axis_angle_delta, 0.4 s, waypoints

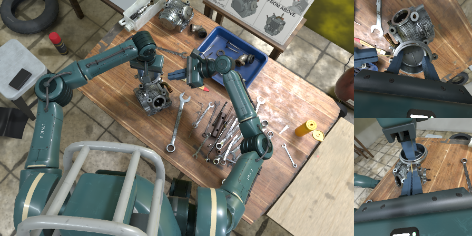R 545 -55 166, -8 87 -48, 100 10 1, 1. L 545 32 160, 1 1 -100, 6 100 1, 47. Base. Camera 76 -118 1098, 31 2 -95, 12 -99 2

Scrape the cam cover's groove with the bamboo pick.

right position: 0.1 0.1 0.0; rotation: 0.24 0.02 -0.97 0.8; gripper: 0.0
left position: -0.4 -0.1 0.0; rotation: 0.01 0.02 -1.00 53.0; gripper: 5.0
base: 0.0 0.0 0.0
